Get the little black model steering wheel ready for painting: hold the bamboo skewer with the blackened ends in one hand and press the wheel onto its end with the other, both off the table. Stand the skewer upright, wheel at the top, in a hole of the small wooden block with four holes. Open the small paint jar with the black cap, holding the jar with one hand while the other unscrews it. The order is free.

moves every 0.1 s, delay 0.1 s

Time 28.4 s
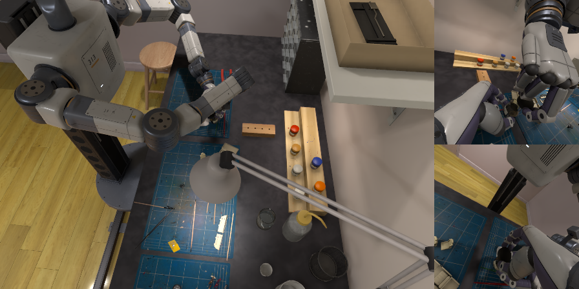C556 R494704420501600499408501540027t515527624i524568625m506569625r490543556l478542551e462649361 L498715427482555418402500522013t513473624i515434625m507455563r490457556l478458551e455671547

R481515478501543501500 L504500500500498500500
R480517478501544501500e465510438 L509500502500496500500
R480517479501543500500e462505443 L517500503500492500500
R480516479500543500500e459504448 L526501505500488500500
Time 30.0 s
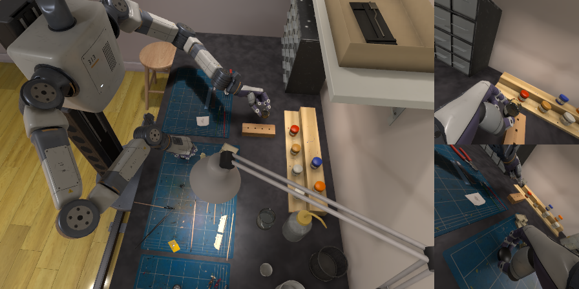C556 R467730390500600500597500524027t515527624i524568625m506569625r490543556l478542551e410673306 L552717436546555430417500445013t513473624i515434625m507455563r490457556l478458551e460690525

R501509500500515500500 L541501505500481500500e515504461
R500506500 L541502505500481500500e515501459
R500503500 L538504504500483500500e515498459
Rt506537484i497479493 L534507503500485500500e513496461
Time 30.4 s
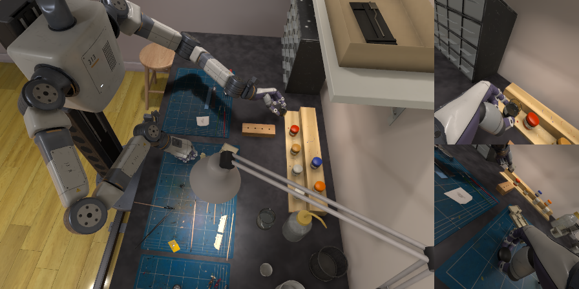C556 R467733390500600501600500506027t515527624i524568625m506569625r490543556l478542551e411680311 L572718439565554447437500423013t513473624i515434625m507455563r490457556l478458551e468692505

L527513502501489500500e510496466
L521518501501492500500e507497471
L513521501e503499479
L508521500e500500485
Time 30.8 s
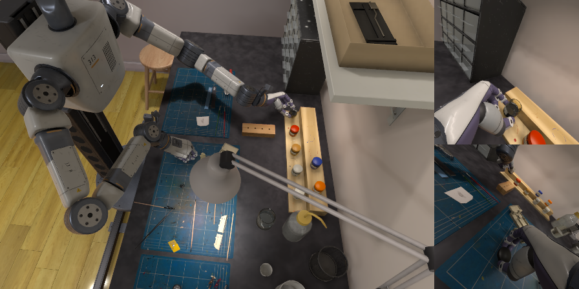C556 R467733390500600500600500506027t516527624i523569625m505568625r490543556l478542551e411680311 L581725440571555455446500416013t513473624i515434625m507455563r490457556l478458551e471690493

R500500500 L504518500e499501490
L501513500e500502493
L500507500e500501496
L500504499e500500498
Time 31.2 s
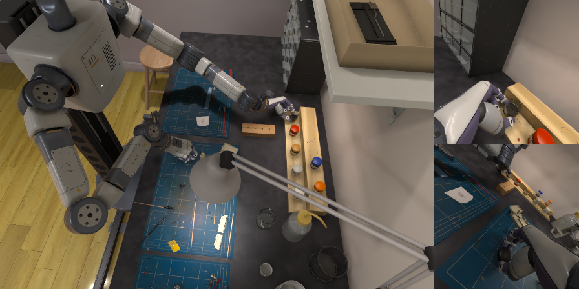C556 R467733390500600500600500506027t516527624i523569625m505568625r490543556l478542551e411680311 L582731441571555455446500416013t513473624i515434625m507455563r490457556l478458551e471691490

L500502500
hold
Rt503537484
hold
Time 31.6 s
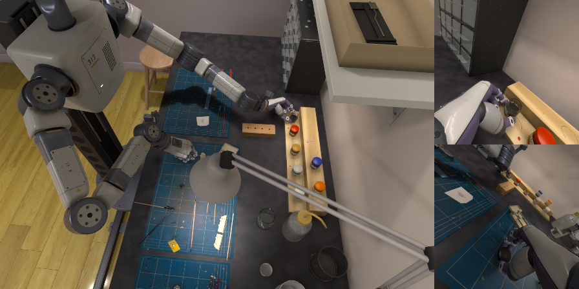C556 R467733390500600500600500506027t516527624i523569625m505568625r490543556l478542551e411680311 L582731440571555455446500416013t515473624i515434625m507455563r490457556l478458551e471691490

Rt502530489i498483495m500485494 Li508540480
Rt501512497i499493498m500494498 Lt503469488i505531487m500501502r500501502l500501501
Rt501499500i500501500m500501500 Lt501491497i502509497m500502506r500504504l501503503
Rt501497500i500503500m500503500 Lt500509500i499491500m500500508r500502508l501502507
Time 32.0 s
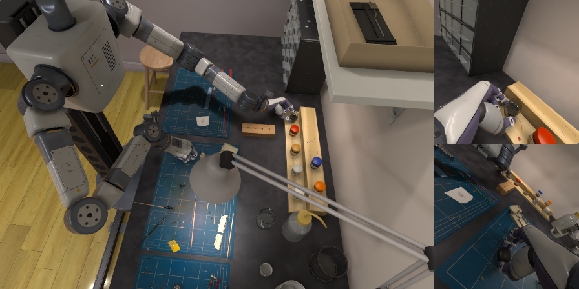C556 R467733390500600500600500506029t515525624i523569625m505569625r490543556l478542551e411680311 L582731440571555455446500416013t515473624i517434625m507455564r490457557l478459551e471691490

Rt501496500i500505500m500505500 Lt500512500i498488500m500499507r500501505l501501505
Rt500487500i500513500m500512500r500500503l500499503 Lt499513501i498487500m500500506r500500503l500500503
Rt499489500i500510500m501510500r500500504 Lt500507500i500493500r500500502l500500502
Rt499493500i501504500m501505500r500499505l501498506 Lt500502500i500499500r500500503
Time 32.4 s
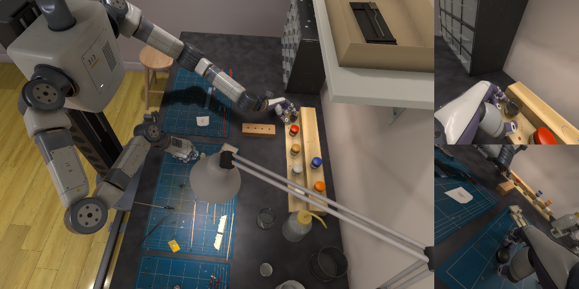C556 R467733390500600500600500506046t516517624i523578625m505578625r490543558l478541553e411680311 L582731440571555455446500416031t515485624i515421625m507456573r490460563l478461557e471691490

Rt499499500m501499500 Lt500499500r500500503
Rt500501500r500497504l500500503 Lt500499500r500500504l500500501
Rm500499500r500498504l500500502
Rt500501500
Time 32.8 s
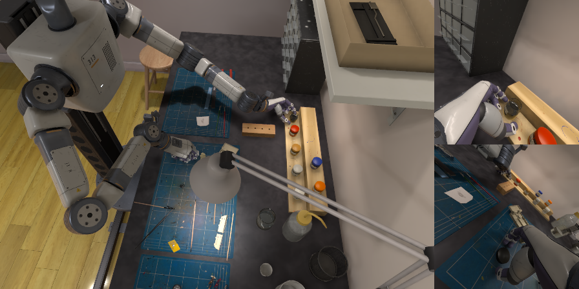C556 R467733390500600500600500506051t515514624i524579625m506579625r490541563l478540557e411680311 L582731440571555455446500416031t515485624i515422625m507456574r490460567l478461559e471691490

Rr500500502
Rl501500501
Lr500499500
hold
R500498500 L499499501r500499499
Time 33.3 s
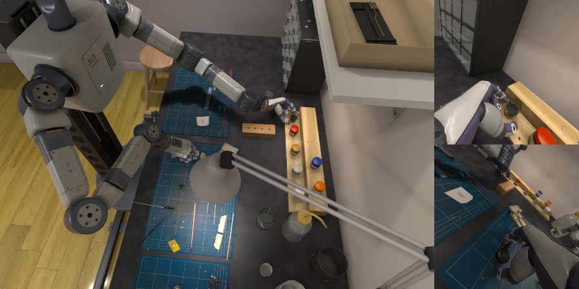C556 R467733390500600500600500506050t515514624i524579625m506579625r490540566l479539559e411680311 L582731440571555455446500416031t515485624i515422625m507456574r490460567l478461559e471691490

R500495500 L497497502
R501491499 L493492505r500500499
R501487498 L489486507
R501481495 L485479510
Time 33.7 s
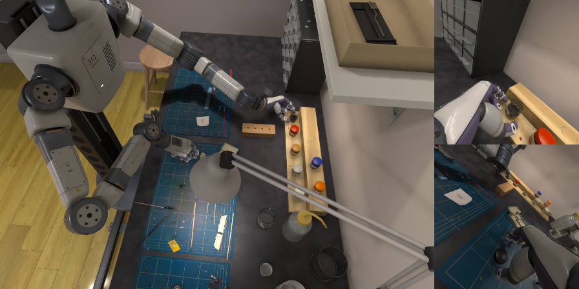C556 R467731390500600500600500506050t515514624i524579625m506579625r490540566l479539559e411679310 L580729442571555455446500416030t515485624i515422625m507456574r490459567l478461559e470692492

R502477491 L482474511
R503478488 L482471512
R504480488 L483474511e496497525
R503486491 L488480508e498496518
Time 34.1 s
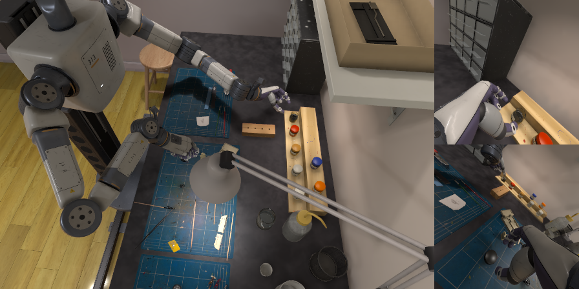C556 R468722386500600500600500506050t515514624i524579625m506579625r490540566l479539559e411674308 L573718446571555455446500416030t515485624i515422625m507456574r490459566l478461559e467693503

R502490494 L493487505e499497511
R501496496 L496494502e500499505
hold
hold
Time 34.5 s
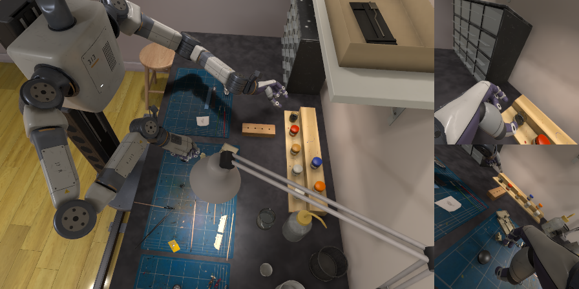C556 R469718384500600500600500506050t515514624i524579625m506579625r490540566l479539559e410671305 L570713448571555455446500416030t515485624i515422625m507456574r490459566l478461559e466692509

hold
Ri500501500
Rt500495501i498507501m499490496
Rt500485501i495517501m498477483
Rt500478500i495521500m499469465
Rt500479498i494519498m501475460
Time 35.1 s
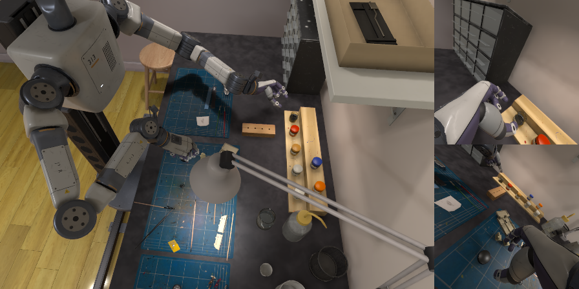C556 R469718384500600500600500506057t515505626i521591627m505562615r490540566l479539559e410671305 L570713448571555455446500416030t515485624i515422625m507456574r490459566l478461559e466692509

Ri495510497m501487471
Rm501496486
Rm500498493
Rm500500495
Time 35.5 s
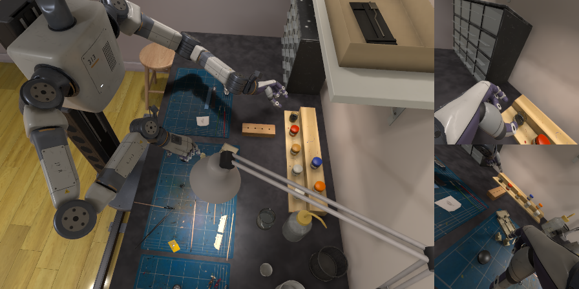C556 R469718384500600500600500506071t515488623i515605624m506543579r490540566l479539559e410671305 L570713448571555455446500416030t515485624i515422625m507456574r490459566l478461559e466692509

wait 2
Li500499500
Lt500505501i500494501
Lt500514501i500484501
Lt500522500i500477499
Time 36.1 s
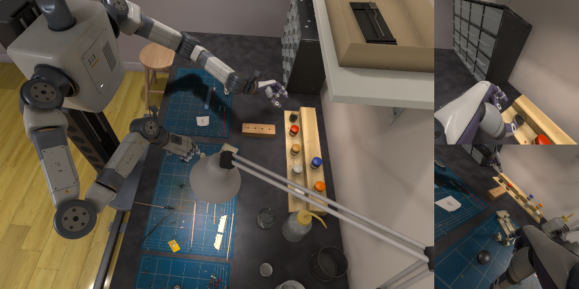C556 R469718384500600500600500506072t515488623i515605624m506543575r490540566l479539559e410671305 L570713448571555455446500416032t515486624i515420626m507456574r490459566l478461559e466692509

Lt500522498i500480497
hold
hold
hold
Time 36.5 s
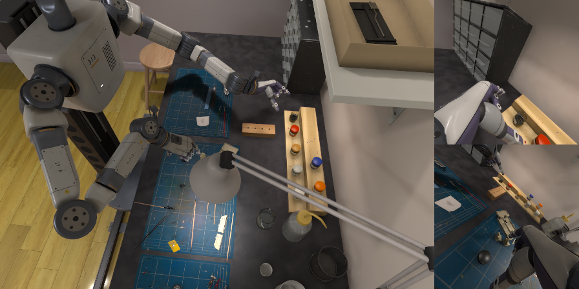C556 R469718384500600500600500506072t515488623i515605624m506543575r490540566l479539559e410671305 L570713448571555455446500416067t515510624i515398625m507456574r490459566l478461559e466692509

hold
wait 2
R500500498t500506501i500494501 L497500498501502499500t500497501i500503501
R501500495t500516501i500482498 L493499497503505498500t500489501i500511500
R502501489t500516500i500483497 L487499494507509497500
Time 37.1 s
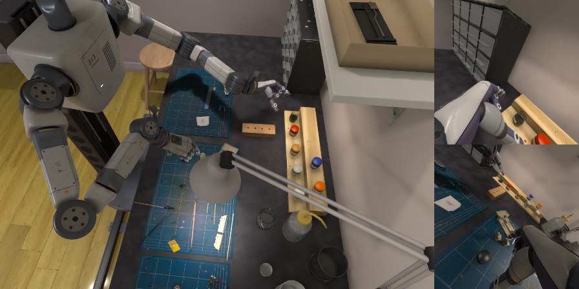C556 R469718383500600500600500506066t515491624i515602624m506543575r490540566l479539559e410671305 L569713448570555454445501417067t515510624i515400626m507456574r490459566l478461559e466692509

R503502485t500513495i500485489 L482498492509513496500t500488500i500509497
R504502480t500511488i501488485 L477498490512517495500t500491495i500510486
R505502478t500511484i501489488 L473498488513519494500t500489489i501512482
R506502477500501500500t501510487i502490493 L472499487514520493500t501488483i501510485e494492525
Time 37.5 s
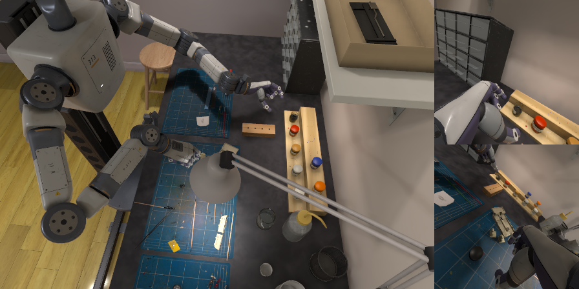C556 R471719376500600500600500506036t515511617i516579611m506543575r490540566l479539559e405668302 L561712444564558449430517431043t515495622i515417618m507456574r490459566l478461559e464691516

R506503476t501512492i501491498 L472499487514521493500t501490486i501509494e496489524
R505503476t501510497i501488499 L472497487514521494500t501488492i501509499e497488523
R505503476t501511499i500493500 L472497487514521494500t501489497i501505500e497488520
R505502476i501495500 L471498486514521494500t500496500i500501500e499486518
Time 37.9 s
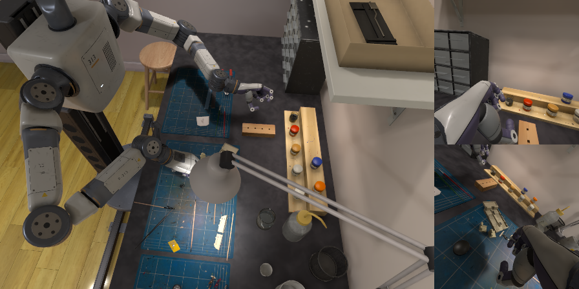C556 R473720367500600500600500506016t517524606i517566608m506543574r490540566l479539559e399664299 L548712438553564444416536460022t516480607i517429608m507456574r490459566l478461559e461688526

R506502476t501505500i501497500 L472498486514520494500t500496498i501504498m500500499r500500498
R505502476i500499500 L472498486514520494500t500501500i500502500m499500500r500501500
R505502476t500500499i501494498m500500499r500500499l500500499 L472497486514521494500t501499500
R505503477t500499500i500499500m500501500r500500501l500499500 L472497486514521494500t501496499i501505499m500500499r500500499
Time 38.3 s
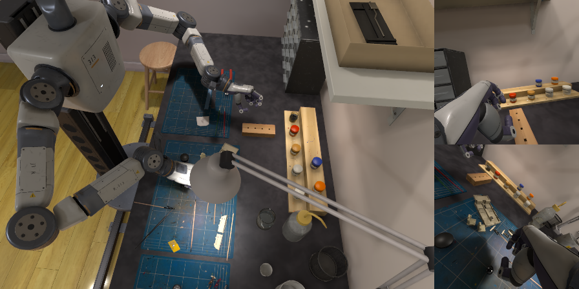C556 R475721356500600500600500506008t518530606i518563608m506543574r490540566l479539559e393660297 L536711432543571444413548495017t516476606i517432607m506456574r490460566l478461559e461682533

R506503476t500503498i500495498m500500499r500500499 L472497486514521494500t501487496i502513495m500500497r500500497l501500498
R506503476500501500500t501512495i501490495m500500497r500501498l500500498e493490497 L472498486514521494500t500498499i500502499m501500500r500499500l501500500e509478507
R505502476t500502500i500498500m501500500r500501500l501500500 L472498486514520494500t500503501i499495502m500500502r500500501e511476504
R505502477t500499502i499504502m500500502r500500501 L472498486514520494500m500500502
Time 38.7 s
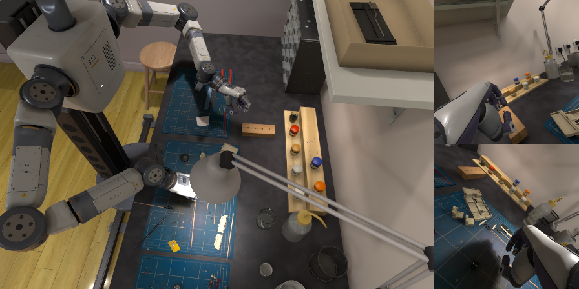C556 R478722346500600500600500505000t518536603i519555604m506543572r490541564l478539558e389656295 L523711426533579449421553531007t517469604i518439605m506457573r490460565l479461558e463674537

R505503477m500500502l500500502 L472497486514521494500l500500501
R504504480m500500501l500500501 L472497485514521494500t500501501
R504505483 L471497484514520494500
R503507487t500499500 L471498485515520494500
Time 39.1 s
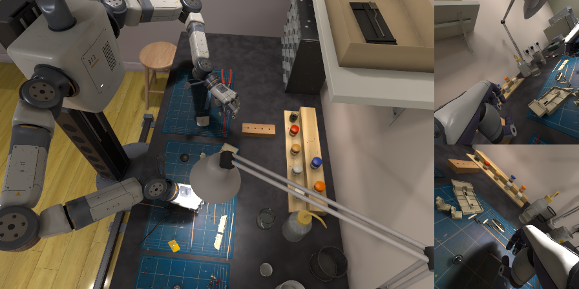C556 R480724337500600500600500505005t518533606i518562607m506543574r490540566l479539560e387654294 L511710420527586457440550563015t517474606i517432608m506457574r490460566l479461559e468664537

R501509492 L471498485515521494500
R500510497 L471498485514521494500e521460479
R500511499 L471498485514520494500
R500511500 L475498487513517495500
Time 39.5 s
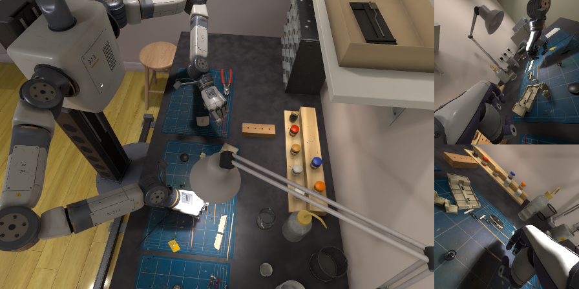C556 R480727334500600500600500505006t518532606i518562607m507543574r490540566l479539560e387654294 L499709414524592468467538586015t517474607i517432608m506457574r490460566l479461560e477650530

R500511500 L478498489511515496500
R500510500 L485499492508511497500
R500508501 L490499495505507498500
R500506501 L495500498503504499500
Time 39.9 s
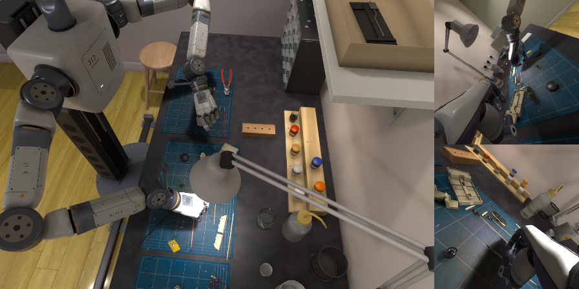C556 R480732334500600500600500505006t518532606i518562607m507543574r490540566l479539560e387656295 L491709410524594477487527595015t517474607i517432608m506457574r490460566l479461560e482636520

R500503500
hold
R500500500
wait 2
R501502500
R501503500
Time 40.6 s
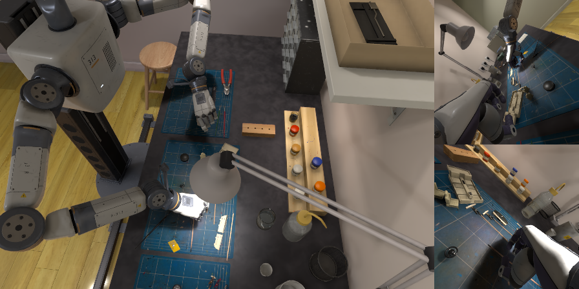C556 R480733334500600500600500505006t518532606i518562607m507543574r490540566l479539560e388657295 L490709410524595478489525596015t517474607i517432608m506457574r490460566l479461560e483634518

R501505500
R501507500
R501509500
R501509500
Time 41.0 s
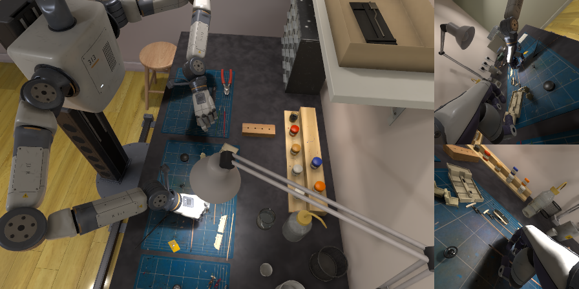C556 R481735334500600500600500505006t518532606i518562607m507543574r490540566l479539560e388658295 L490709410524595478489525596015t517474607i517432608m506457574r490460566l479461560e483634518

R500507500
R500505500
R500504500
hold
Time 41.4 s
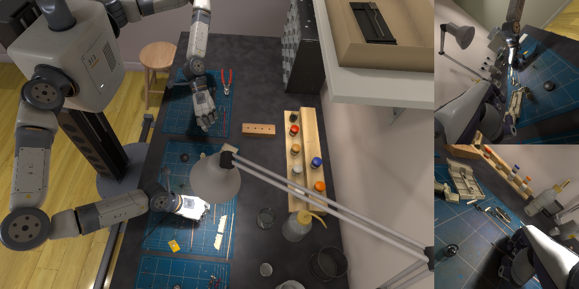C556 R481738334500600500600500505006t518532606i518562607m507543574r490540566l479539560e389659296 L490709410524595478489525596015t517474607i517432608m506457574r490460566l479461560e483634518

hold
Rt500505500i500496501
hold
hold
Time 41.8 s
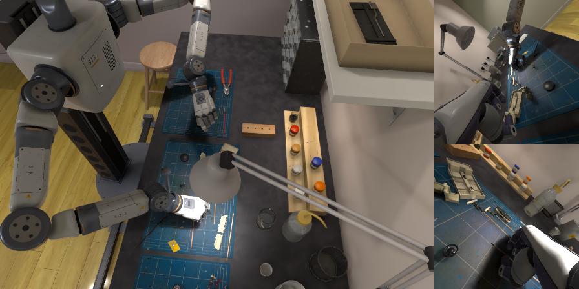C556 R481738335500600500600500505003t518534606i518560607m507543574r490540566l479539560e389659296 L490709410524595478489525596015t517474607i517432608m506457574r490460566l479461560e483634518

Ri501495500
Ri501495500
Rt500501500
Rt500496500i500496500
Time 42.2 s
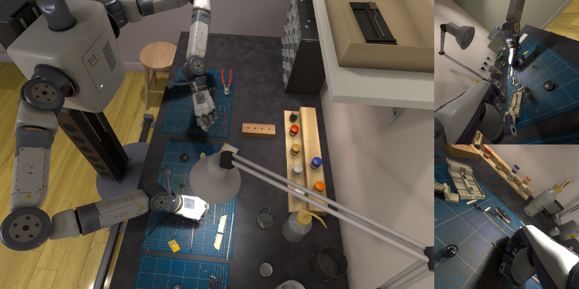C556 R481738335500600500600500505000t518537606i519555607m507543574r490540566l479539560e389659296 L490709410524595478489525596015t517474607i517432608m506457574r490460566l479461560e483634518

Rt500499500i500499500
Rt500502499i500497499m500500498r500500498l500501498
Rt501507497i501496497m500500497r500500497l501500497
Rm500500497r500500497l501500497
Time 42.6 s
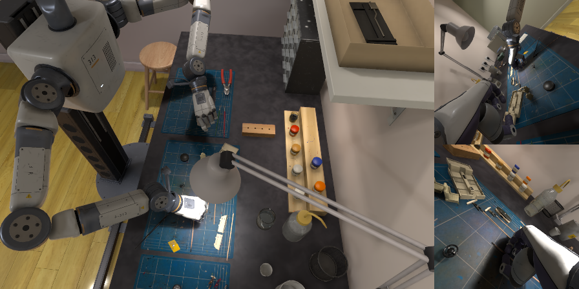C556 R481738335500600500600500505000t518537606i519552607m507543573r490540565l478539559e389659296 L490709410524595478489525596015t517474607i517432608m506457574r490460566l479461560e483634518

Rt501505498i501496499m500500497r500500497l501501497
Rm500500497r500500497l501501497
Rt500505498m500500497
Ri500495498m500500497r500500497l500500498
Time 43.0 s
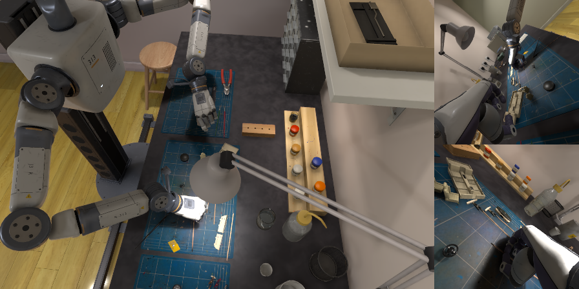C556 R481738334500600500600500505000t518538606i520552607m507543569r490540561l479540555e389659296 L490709410524595478489525596015t517474607i517432608m506457574r490460566l479461560e483634518

Rt500506497m500500497l500500498
hold
R500499499m500500497r500501498l500501498
R500495499
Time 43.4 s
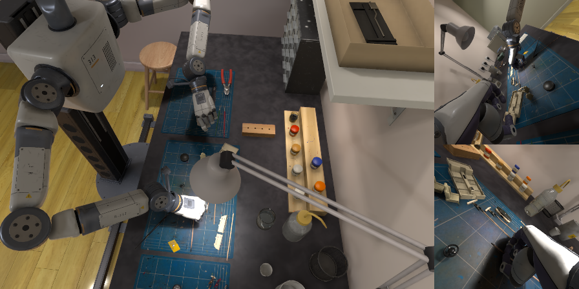C556 R481738335500600501600500505000t518538606i519552607m507543566r490540559l479540553e389659296 L490709410524595478489525596015t517474607i517432608m506457574r490460566l479461560e483634518

R500490500
R501482500501501499500t501507497i501495497m500501498r500501499l500501499
R502476499503501497500
R505472498506502494500
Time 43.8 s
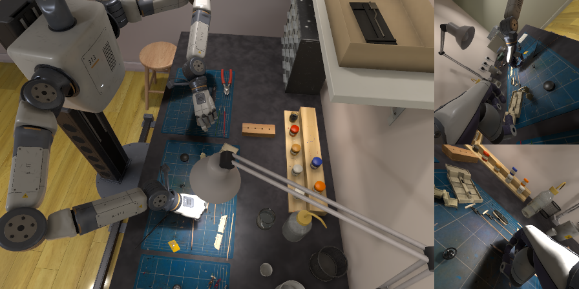C556 R481733334501600501600499504000t518538606i519552607m507544563r490541557l478541551e388658295 L490709410524595478489525596015t517474607i517432608m506457574r490460566l479461560e483634518

R507470497510502492500i501494497m500501500r499501499
R509469496514503489500
R511468495516504487500 L500500499
R512469494517505486500 L498501496
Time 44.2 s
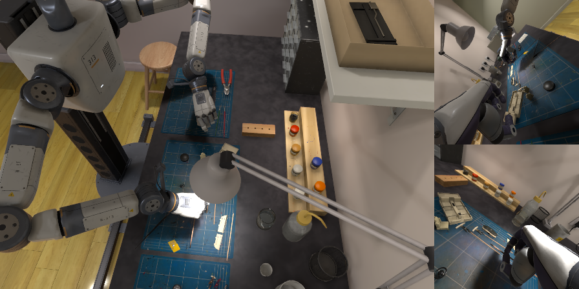C556 R485720334514598517599486499000t518538606i519551608m507545563r490542556l478542551e382653294 L490709410524595478489525596015t517474607i517432608m506457574r490460566l479461560e483634518

R512470494518505485500 L496502490501501501500
R512470495518505485500 L493504482502502503500
R512472495517505486500 L490506475502502503500
R510478495515504487500 L488507472502502503500
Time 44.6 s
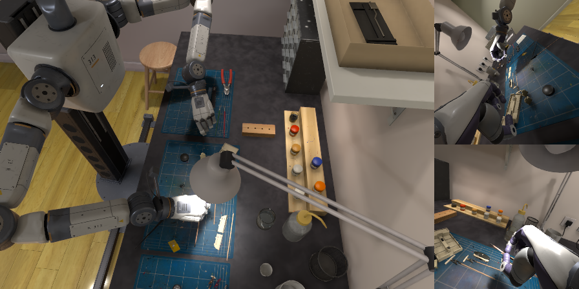C556 R491707333536585539593468486000t518538606i519551608m507545563r490542556l478542551e377649293 L488710405521595479490523597015t517474607i517432608m506457574r490460566l479461560e485634514

R509484497514504488500 L488507471503502503500
R508487498513503489500 L488506471503502504500e506493461
R508490497513503490500 L488506471503503504500
R508491496513504489500 L487507469503503504500
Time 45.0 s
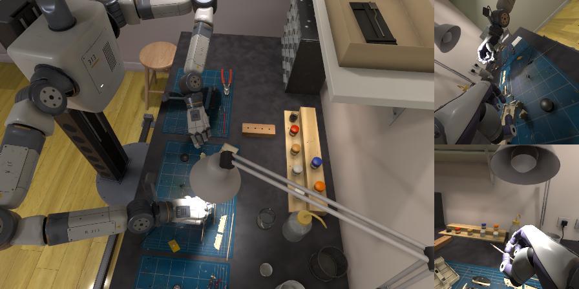C556 R495699332551569552586457473000t518538606i519551608m507545563r490542556l478542551e374654294 L483713392516597483492519598015t517474607i517432608m506457574r490460566l479461560e488633499

R508493497514505488500e492543513 L486508466503503504500
R509493496516505487500e494547517 L485509463503503504500
R510493496517505485500 L484509460504503505500e494495449
R511493496517505485500 L483509459504503505500e493505454
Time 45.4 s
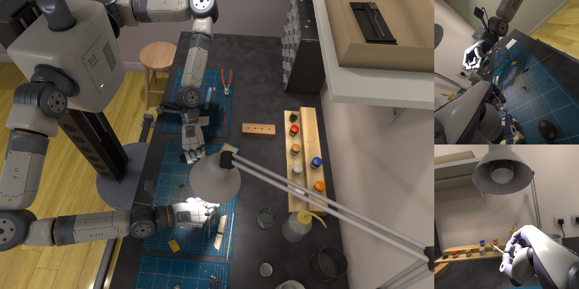C556 R500695331564546561576450458000t518538606i519551608m507545563r490542556l478542551e371669299 L476717378509599487496514599015t517474607i517432608m506457574r490460566l479461560e489631480

R511494496517505485500 L484510461503503504500e492514460
R511493498518505485500 L486511465503503504500e492519467
R510494499517505487500 L490513474502503504500e494523477
R510494499515504488500 L492514481501502503500e495526486
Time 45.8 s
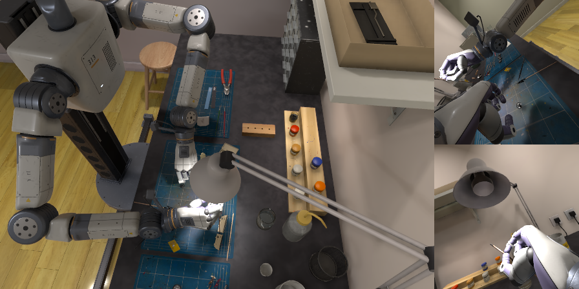C556 R504691330575515564561449440000t518538606i519551608m507545563r490542556l478542551e373687308 L470721362502600492499508600015t517474607i517432608m506457574r490460566l479461560e485634462

R508495500511503490500 L496516489501501501500e497527494
R505496500508502493500 L498515494e498524499
R503499500504502497500 L500513498e499518502
R501499500502501498500 L500508499e499516502
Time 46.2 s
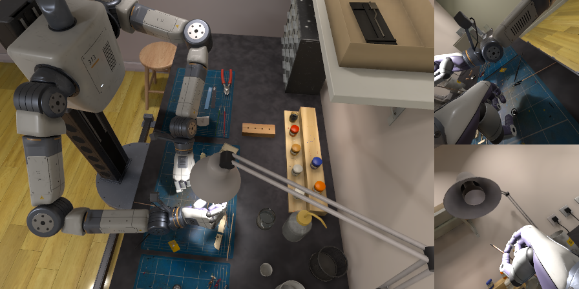C556 R507688329579496562552452430000t518538606i519551608m507545563r490542556l478542551e377697316 L468727358500600493501507600015t517474607i517432608m506457574r490460566l479461560e484645458

L500505500
hold
hold
hold
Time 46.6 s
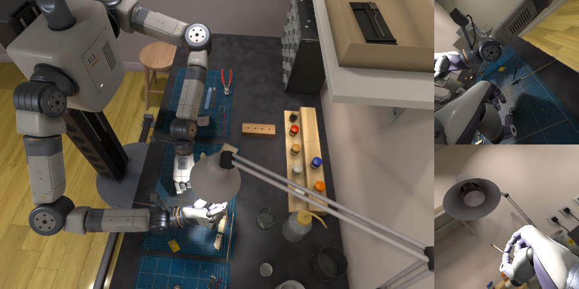C556 R507688329579494561552452429000t518538606i519551608m507545563r490542556l478542551e377698317 L468729358500600493501507600015t517474607i517432608m506457574r490460566l479461560e483649459

L500501500e500505501
L501502500e500509503
L501505500e499513502
L500506500e499511503
L500508499e498513502
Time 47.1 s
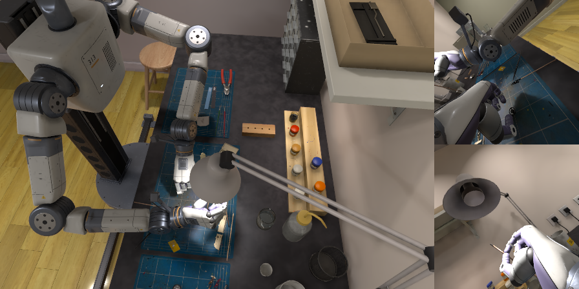C556 R507688329579495561552452429000t518538606i519551608m507545563r490542556l478542551e377698317 L469730358500600493501507600015t517474607i517432608m506457574r490460566l479461560e483652460

L500509499e497515501
L500508499e497515501
L500506500e498512503
L500504500e498511502
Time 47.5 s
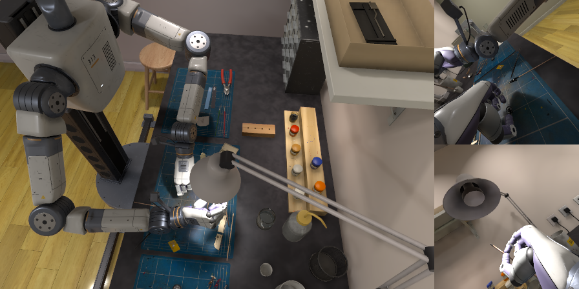C556 R507688329579495561552452429000t518538606i519551608m507545563r490542556l478542551e377698317 L468734357500600493501507600015t517474607i517432608m506457574r490460566l479461560e482658461

L500502500e498510502
L500501500
hold
hold
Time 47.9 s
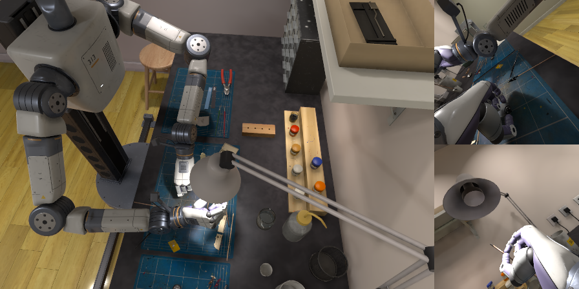C556 R507688329579495561552452429000t518538606i519551608m507545563r490542556l478542551e377698317 L468735357500600493501507600015t517474607i517432608m506457574r490460566l479461560e482661462

hold
Lt500495500i500505500
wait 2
Lt500498500i501505500
Li501505500
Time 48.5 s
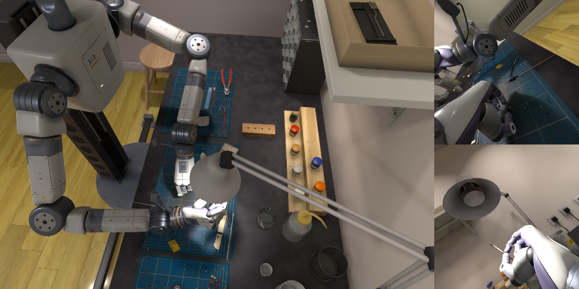C556 R507688329579495561552452429000t518538606i519551608m507545563r490542556l478542551e377698317 L468735357500600493501507600008t517470607i518436608m506457574r490460566l479461560e482661462

Lt500503500i501505500
Li500505500
Li500505500
Li500505500
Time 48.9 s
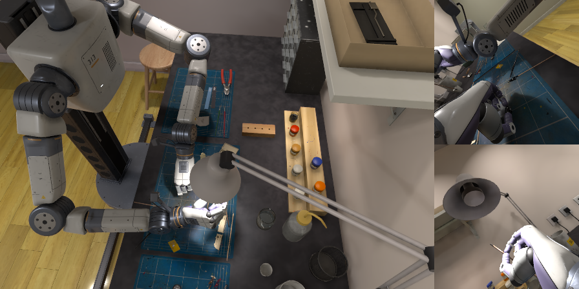C556 R507688329579495561552452429000t518538606i519551608m507545563r490542556l478542551e377698317 L468735357500600493501507600007t517471607i519442608m506457574r490460566l479461560e482661462

Lt500498499i500501499
Lm500500499r500500499l500500499
Lm500500498r500500498l500500498
Lm500500497r500500497
